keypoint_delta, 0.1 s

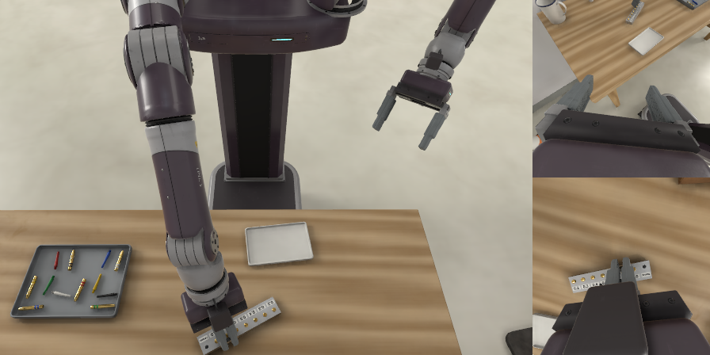R -61 691 146, 19 90 -40, -91 1 -42, 8. L 287 544 514, -43 65 -63, -72 17 67, 94. Camera 720, 1 81 59, 100 -1 0

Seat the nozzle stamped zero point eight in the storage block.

R500496500512500505488500494 L500500500501500500500500500
